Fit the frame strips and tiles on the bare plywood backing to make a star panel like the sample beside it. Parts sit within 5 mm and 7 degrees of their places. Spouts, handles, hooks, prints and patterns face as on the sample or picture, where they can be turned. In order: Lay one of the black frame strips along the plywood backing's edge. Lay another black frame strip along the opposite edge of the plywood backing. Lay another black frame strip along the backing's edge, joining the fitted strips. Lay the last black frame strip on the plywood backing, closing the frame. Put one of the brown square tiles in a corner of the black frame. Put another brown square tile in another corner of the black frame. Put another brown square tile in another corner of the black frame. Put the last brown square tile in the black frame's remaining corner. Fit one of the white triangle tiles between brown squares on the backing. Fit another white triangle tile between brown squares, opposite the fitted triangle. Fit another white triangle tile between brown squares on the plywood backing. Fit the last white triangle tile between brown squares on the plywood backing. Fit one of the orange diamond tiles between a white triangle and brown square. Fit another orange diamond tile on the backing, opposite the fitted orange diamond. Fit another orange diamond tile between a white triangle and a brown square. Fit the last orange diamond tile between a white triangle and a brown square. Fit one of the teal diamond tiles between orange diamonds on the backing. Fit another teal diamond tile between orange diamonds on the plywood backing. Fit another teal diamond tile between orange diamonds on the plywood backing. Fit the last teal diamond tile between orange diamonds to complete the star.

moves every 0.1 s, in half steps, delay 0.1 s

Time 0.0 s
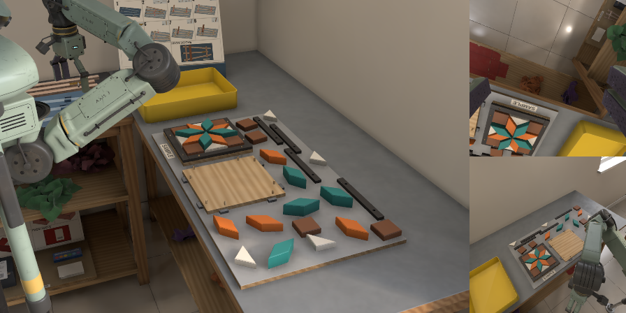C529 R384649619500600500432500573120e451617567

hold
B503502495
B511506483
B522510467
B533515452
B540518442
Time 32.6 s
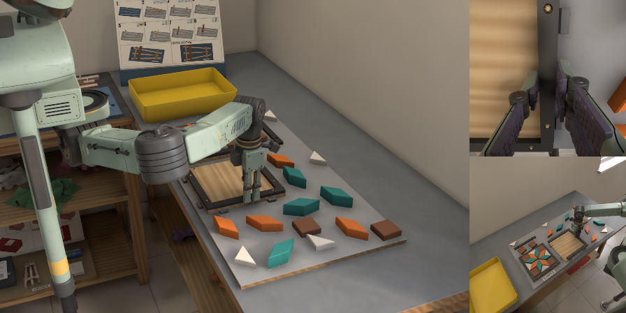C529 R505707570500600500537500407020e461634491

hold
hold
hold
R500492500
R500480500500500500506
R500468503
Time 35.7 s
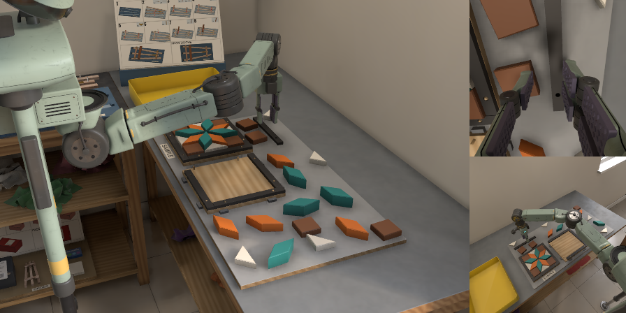C529 R522699672499600499595501531034e488644588

R504506513
hold
hold
hold
R501508499
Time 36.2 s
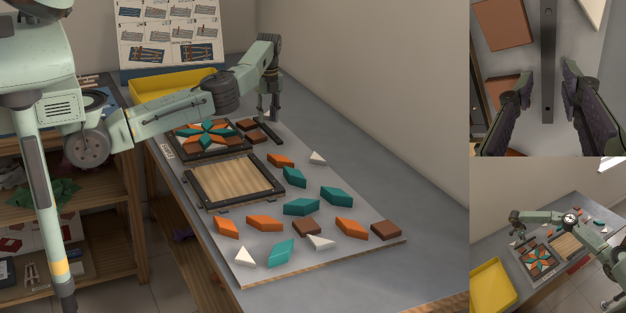C529 R522701676500600500593500537034e487645593

R501518499
R500528500
R500534500
R500530500
R500522500500500500490
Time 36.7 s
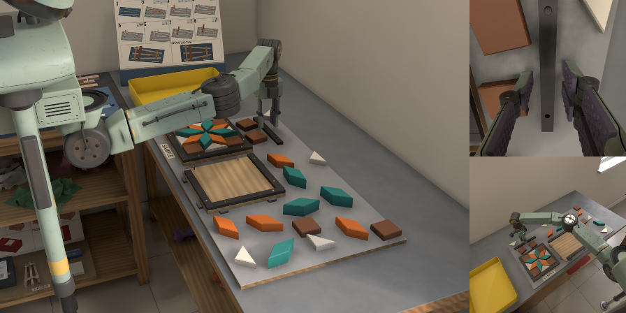C529 R522706676500600500593500537034e487648592

R500514500
R500510500
hold
hold
R500498500500500500485
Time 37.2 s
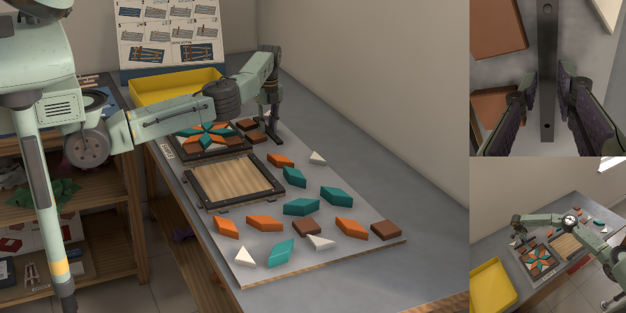C529 R522710676500600500593500537024e488650592

hold
R500500500
hold
hold
hold
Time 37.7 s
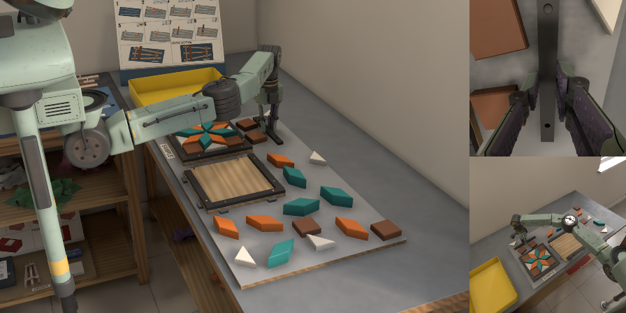C529 R522710676500600500593500537019e488649592

hold
hold
R500490500
R499478499
R495458494500506500500
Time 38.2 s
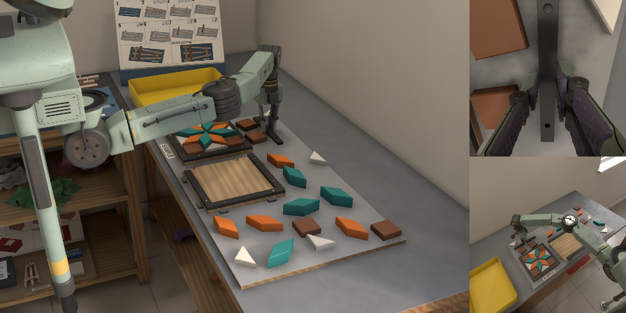C529 R523710676500600500593500537019e488649592

R489446485500512500500
R482446471500522500500
R474454459500530500500
R470468455500534500500
R467482454499536501500
